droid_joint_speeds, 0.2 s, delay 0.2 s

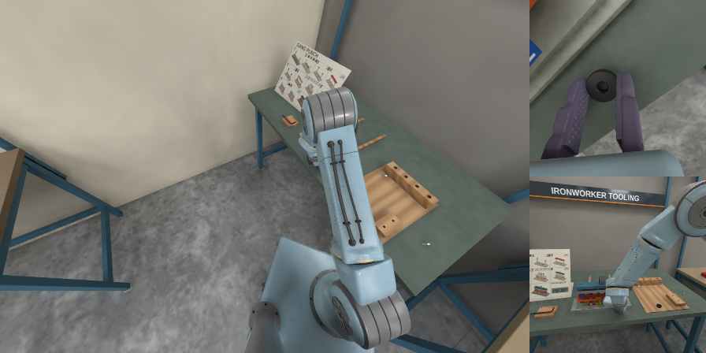R joints -37 53 -18 102 -30 37 -75, 563 140 18, 14 -40 -91, -94 -33 0, 26. Torso joints 582. Camera 5 210 700, 51 20 -84, 36 -93 0

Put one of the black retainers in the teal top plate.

[0.00, -0.41, -0.01, -0.05, -0.10, 0.50, -0.36, 1.00, 0.003]
